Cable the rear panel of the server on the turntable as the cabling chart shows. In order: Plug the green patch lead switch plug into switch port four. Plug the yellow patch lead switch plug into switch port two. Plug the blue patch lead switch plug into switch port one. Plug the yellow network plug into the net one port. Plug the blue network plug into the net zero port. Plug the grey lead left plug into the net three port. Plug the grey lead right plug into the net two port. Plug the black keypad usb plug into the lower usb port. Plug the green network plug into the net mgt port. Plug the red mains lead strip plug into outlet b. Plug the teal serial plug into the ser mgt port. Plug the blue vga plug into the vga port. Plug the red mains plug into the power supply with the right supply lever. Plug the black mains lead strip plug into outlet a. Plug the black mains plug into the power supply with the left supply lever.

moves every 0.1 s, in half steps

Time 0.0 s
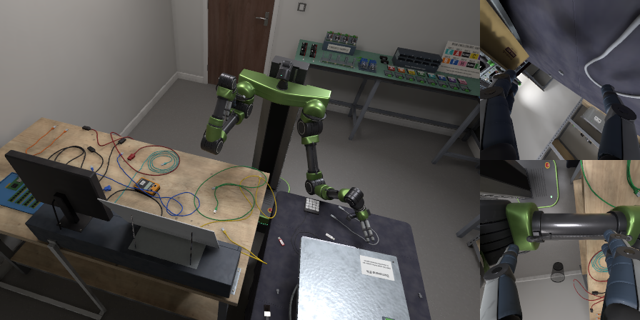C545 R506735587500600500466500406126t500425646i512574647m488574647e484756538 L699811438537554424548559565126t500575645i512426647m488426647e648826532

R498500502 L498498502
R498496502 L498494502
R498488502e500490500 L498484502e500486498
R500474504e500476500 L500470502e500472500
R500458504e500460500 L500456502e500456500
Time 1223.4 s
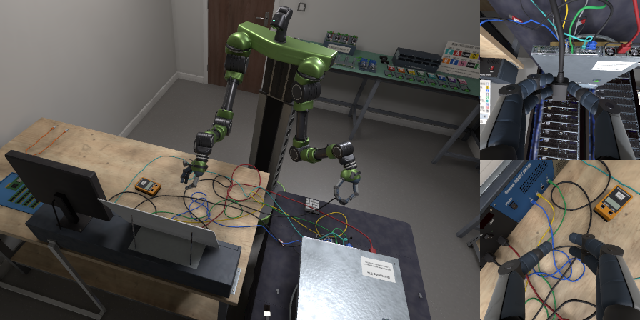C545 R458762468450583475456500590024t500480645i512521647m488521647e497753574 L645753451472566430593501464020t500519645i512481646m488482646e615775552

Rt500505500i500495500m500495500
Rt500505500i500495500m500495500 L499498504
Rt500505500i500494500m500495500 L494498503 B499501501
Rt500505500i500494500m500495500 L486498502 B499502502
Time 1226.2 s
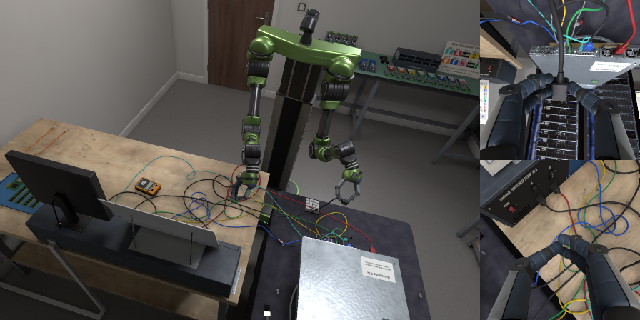C545 R520763451454582467441499580000t500495643i512506647m488505646e539753563 L647754451473566430594501465020t500519645i512481646m488482646e644776559

Rt500502499i500498499m500498499 L459496497498504500500 B496506505
Rt500515491i500487493m500488493 L468496498 B497505504
Rt500526481i500477486m500478486 L476498499 B498503503
Rt500523484i500479488m500480488 L484498500
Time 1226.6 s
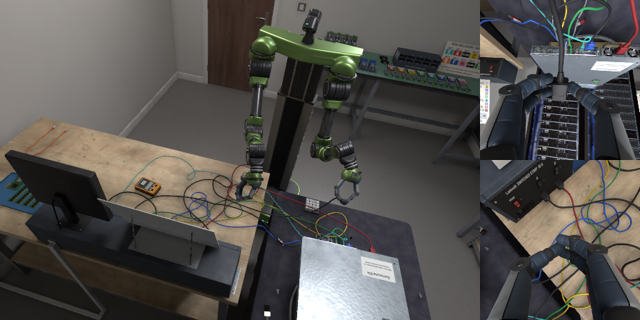C545 R524762451454582466440500580000t500501639i512502644m488502644e543753563 L646753451472566430593501464020t500519645i512481646m488482646e646775559

Rt500513491i500487493m500487493 L488498501
Rt500507496i500493496m500493497 L486496504 B500501501
Rt500501499i500497499m500498499 L484496504500502500500 B500503502
Rt500496503i500502502m500503502 L483498506 B501505503
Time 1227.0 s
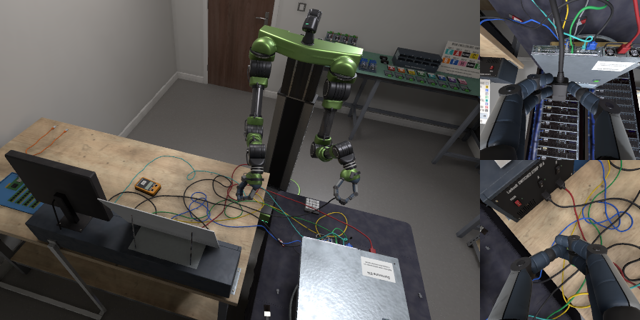C545 R525763451455582466439500579000t500501639i512501644m488502644e543753562 L645753451472566430593501464020t500519645i512481646m488482646e647775559

Rt500492504i500505503m500505503 L477498507500502500500 B501507504
Rt500493503m500505502 L469500508500504500500 B500508505
L461498509 B500509506
Rm500502501 L455498512500504498500 B501511507
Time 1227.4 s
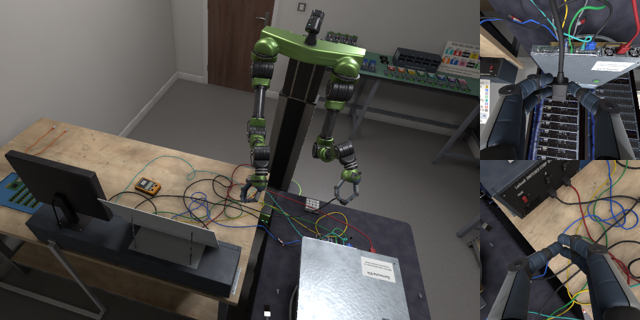C545 R530763448455582465438500579000t500495642i512505646m488506646e547753560 L646753451472566430593501464020t500519645i512481646m488482646e650776559

Rt500505498i500496498m500495498 L447498513500504498500 B501512508
Rt500519490i500485492m500484492 L443500511500504500500 B501513508
Rt500493503i500501501m500500501 L439500512500506500500 B501514509
Rt500493504 L433498514500506500500 B501515510
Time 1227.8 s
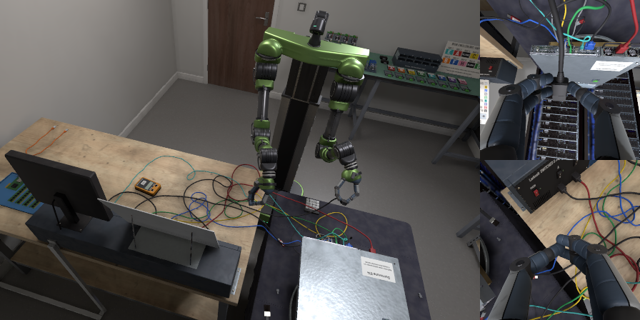C545 R540763443456582464436500577000t500498641i512503645m488504645e554753556 L646753450473566430593501464020t500519645i512481646m488482646e654776558

L431498515500506500500 B501515510
L428498517500506500500 B501516510
Rt500501501i500499500 L425498515500506500500 B501517511
Ri500499500m500499500 L423498516500506500500 B501517511
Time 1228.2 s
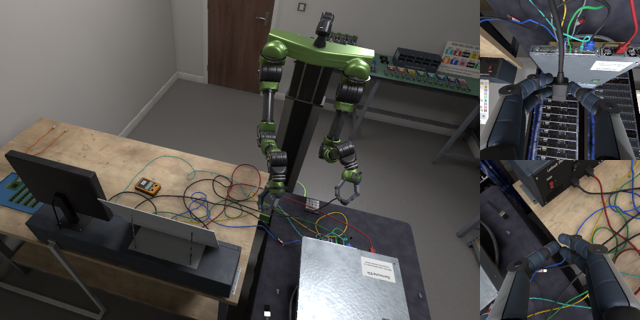C545 R552762438457582463434500575000t500491645i512506647m488506647e562753551 L647753450473566430593501464020t500519645i512481646m488482646e660776557

Rt500502501 L423498516500506500500t500475488i500520492m500520492 B501517511
Rt500511494i500490495m500489495 L423498516500506500500t500477489i500519493m500519493 B500516511
Rt500523485i500480489m500479489 L424498518500506500500 B500516510
Rt500531477i500473483m500473483 L426496517500506500500t500474487i500521491m500521491 B501516510
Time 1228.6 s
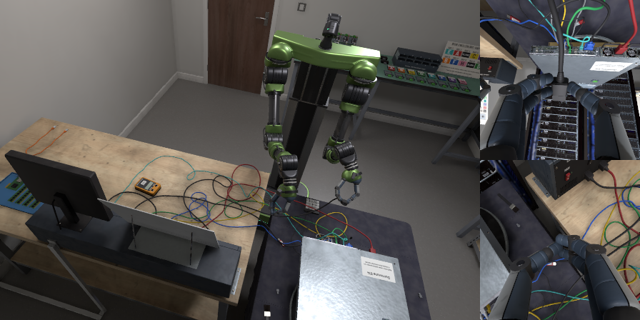C545 R564763434458582461431500573000t500497643i512501645m488501645e571753547 L647754450473566430594501465020t500519645i512481646m488482646e665775556

Rt500523484i500480488m500480488 L427496515500506500500t500477490i500519493m500519493 B501516510
Rt500514491i500487492m500487492 L431498513500506500500 B501515510
Rt500507495i500493496m500494496 L435498512500506500500 B501514509
Rt500501499i500498499m500498499 L439498514500506500500 B501513508
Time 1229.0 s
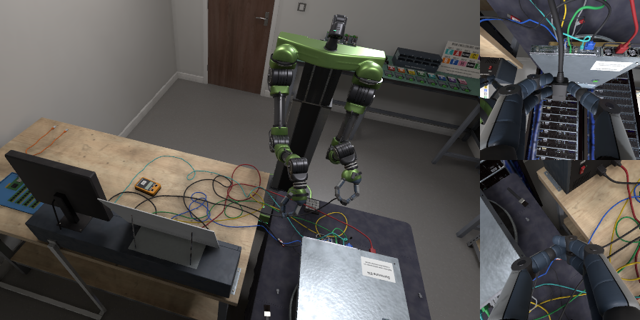C545 R575763430459582460429500571000t500500640i512498644m488498644e579753543 L646753450473566430593501464020t500518645i512481646m488482647e670775554

Rt500496502i500503502m500503502 L443498513500506500500 B501511507
Rt500492503i500506503m500506503 L447498513 B501510507
L453498512500504500500 B500509506
L461498509 B500508505
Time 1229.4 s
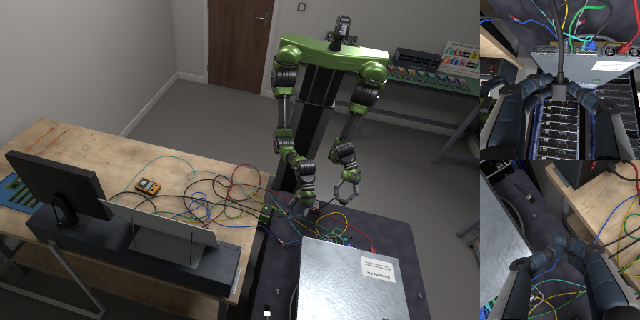C545 R583763427460582459428500569000t500498641i512500645m488500645e584753540 L645753450472566430593501464020t500518645i512481646m488482647e673775553

L469498508 B500506504
Rt500493502 L477498507500502500500 B501504503
Ri500505502m500505502 L481498506 B500503502
hold
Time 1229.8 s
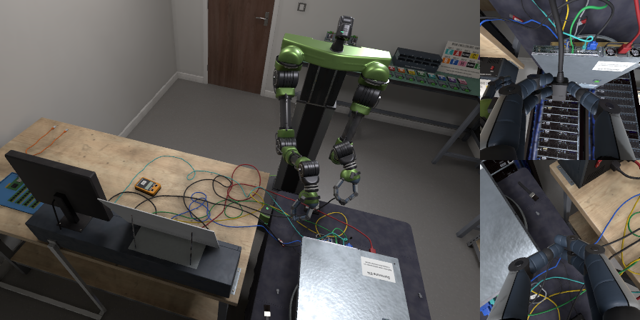C545 R587762426461582459427500569000t500497640i512500645m488500645e587753539 L645753451472566430593501464020t500518645i512481646m488482647e674774552

Rm500506502
Rt500493502i500506502
hold
hold
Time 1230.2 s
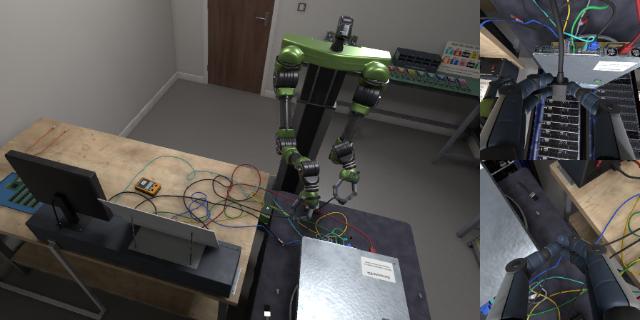C545 R587762426461582459427500569000t500492642i512505647m488505647e587753539 L644753451472566430593501464020t500518645i512481646m488482647e674774552

Rt500510496i500492496m500492496
Rt500523487i500481489m500480489
Rt500529481i500475484m500475484 L500498502
Rt500520487i500482489m500482489
